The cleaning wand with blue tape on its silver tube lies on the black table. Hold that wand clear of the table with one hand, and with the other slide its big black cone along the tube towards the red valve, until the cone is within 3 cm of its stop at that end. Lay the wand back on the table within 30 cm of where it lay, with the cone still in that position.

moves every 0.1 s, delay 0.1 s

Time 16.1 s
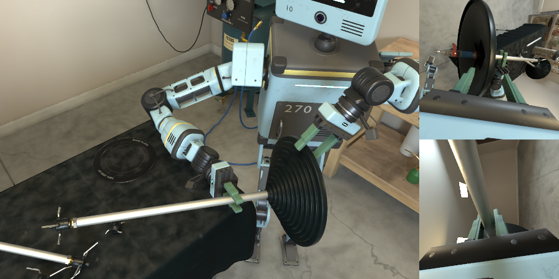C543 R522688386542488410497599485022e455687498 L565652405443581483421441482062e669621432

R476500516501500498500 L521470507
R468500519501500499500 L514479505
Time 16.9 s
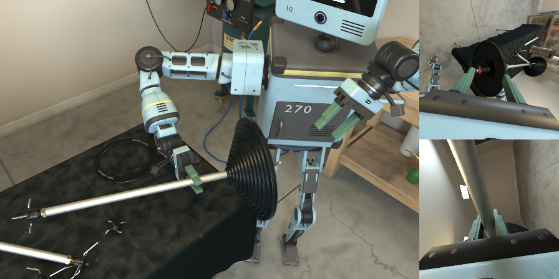C543 R495690403544490411505599491022e450656516 L574639407444581483421441482062e677616437

R457504525503500498500
R462505521503500498500
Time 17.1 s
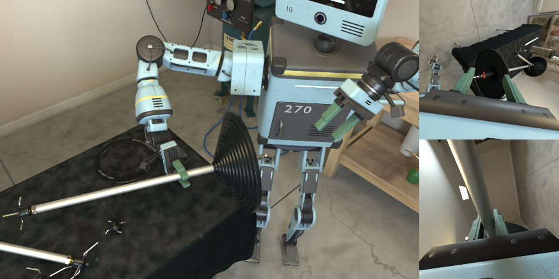C543 R483691410545492411507600494022e452647518 L574640407444581483421441482062e677616436

R468511518504500498500
R476516513506501497500
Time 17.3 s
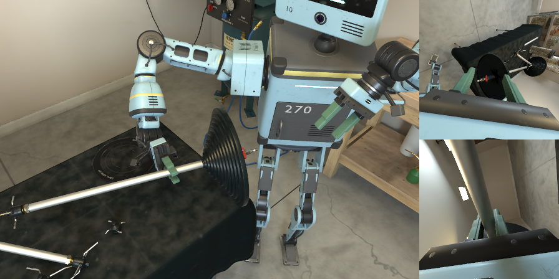C543 R476693415547493412509600497022e453642518 L574639407444581483421441482062e677616437

R482520509507501496500
R486523507507501497500
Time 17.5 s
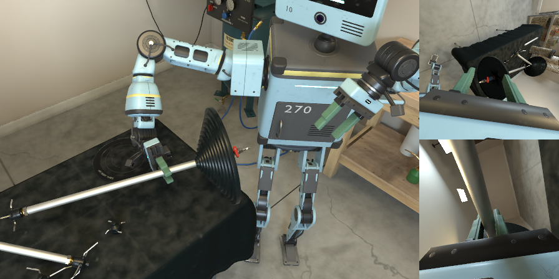C543 R472697418547497412512599502022e453641518 L574639407444581483421441482062e677616437

R490524505506500497500
R493523504506501498500
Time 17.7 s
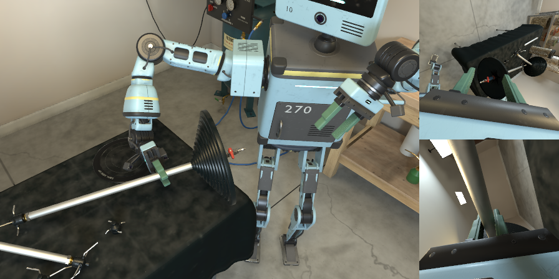C543 R469703419547500412514599507022e452643517 L574639407444581483421441482062e677616437

R495520503505501498500
R496515502504501499500 L501500501
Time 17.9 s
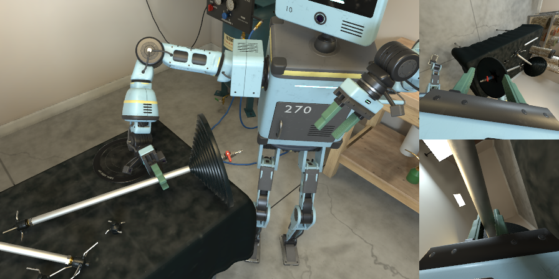C543 R468708420547503412516598512022e452646517 L573639407444581483421441482062e677616437

R498510502
R499506501501500500500
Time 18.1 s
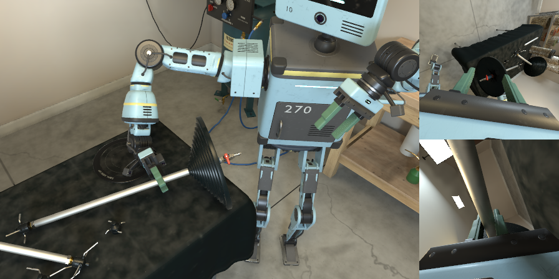C543 R467712420547504412518597514022e451648516 L574639407444581483421441482062e677616437

R500504501
hold
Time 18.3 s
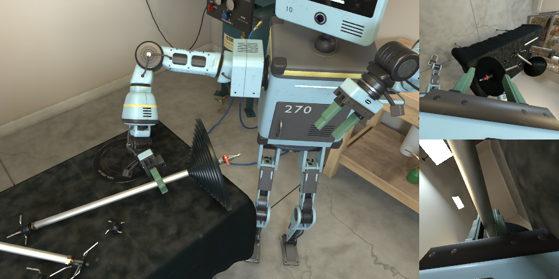C543 R467713420547504412518597515022e451649516 L574639407444581483421441482062e677616437

R501500500
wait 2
R500500501500500501538
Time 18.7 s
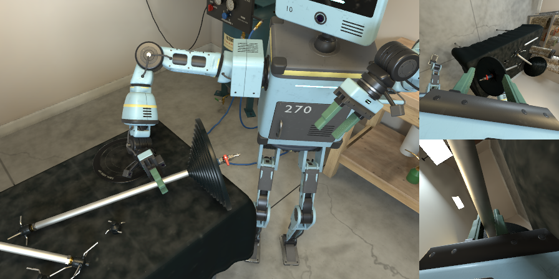C543 R467713420547504412518597515022e451650516 L574640408444581483421441482062e677616437

R500500502
R499500504
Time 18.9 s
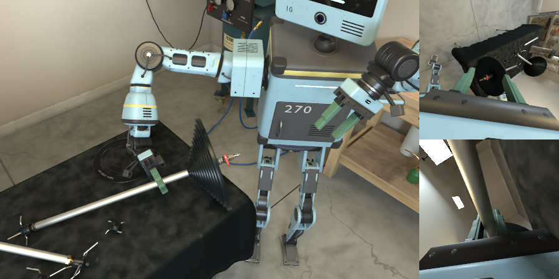C543 R467713420547504412518597514029e451650516 L574640408444581483421441482062e677616437

R497500505
R495500507
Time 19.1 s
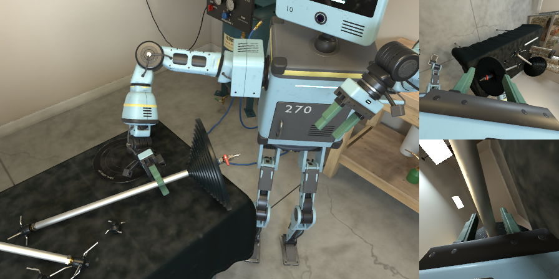C543 R467713421547505412518597514057e451649516 L574640408444581483421441482062e677616437

R494500511
R490498519
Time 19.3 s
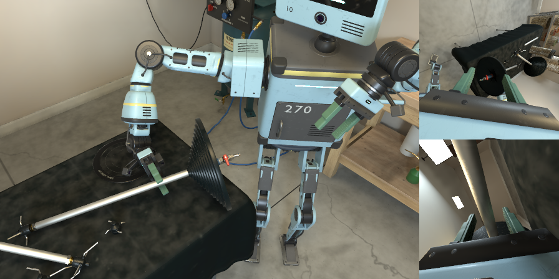C543 R466713422547505412517597515060e451648516 L574640408444581483421441482062e677616437

R486496528
R482491534
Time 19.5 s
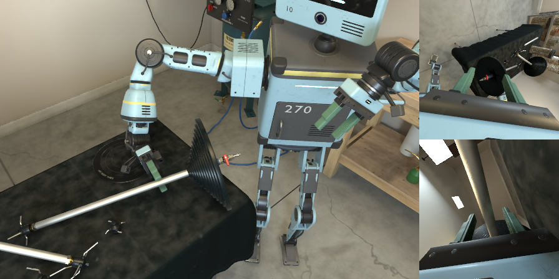C543 R464713426547505412517597515060e452646517 L574640407444581483421441482062e677616437

R480487537e506477499
R481483535e507477499
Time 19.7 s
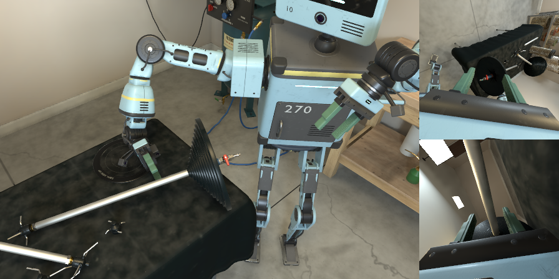C543 R460711434547505412517597515060e453641517 L574640408444581483421441482062e677616437

R484482529e507480501
R489485520e505486501
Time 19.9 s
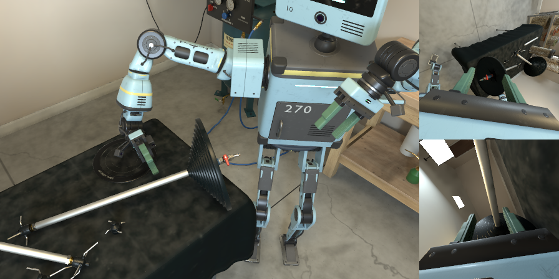C543 R456707442547505412517597515060e454636517 L574639408444581483421441482062e677616437

R493490513
R497495506
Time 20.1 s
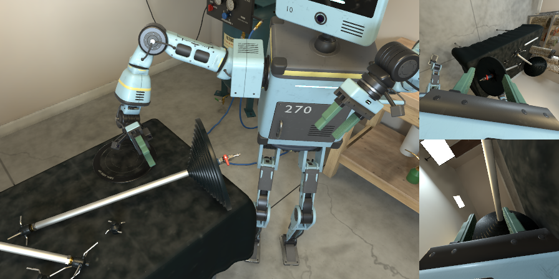C543 R453704446547505412517597515060e456632517 L574639408444581483421441482062e677616437

R499499502
hold
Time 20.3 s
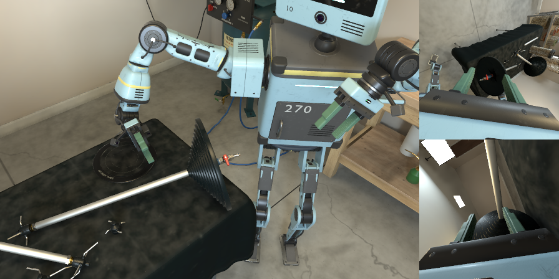C543 R452703448547505412517597515060e456631517 L574639408444581483421441482062e677616437

hold
hold
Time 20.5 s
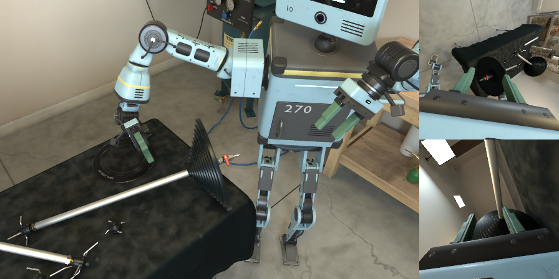C543 R452703448547505412517597515060e456631517 L574640407444581483421441482062e677616437

hold
hold
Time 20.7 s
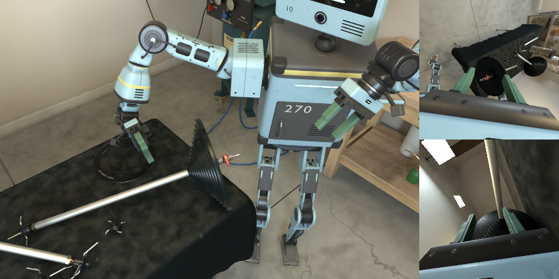C543 R452703448547505412517597515060e456631517 L574639408444581483421441482062e677616437

hold
hold
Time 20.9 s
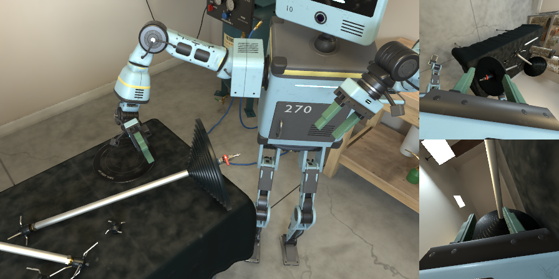C543 R452703448547505412517597515060e456631517 L574639408444581483421441482062e677616437

hold
hold
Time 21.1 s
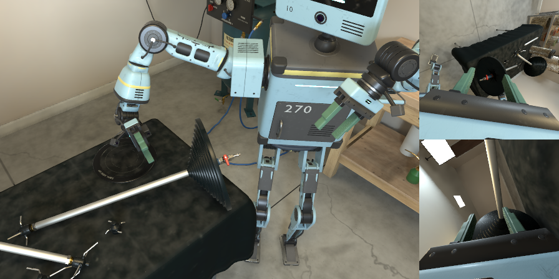C543 R452703448547505412517597515060e456631517 L574639408444581483421441482062e677616437

done
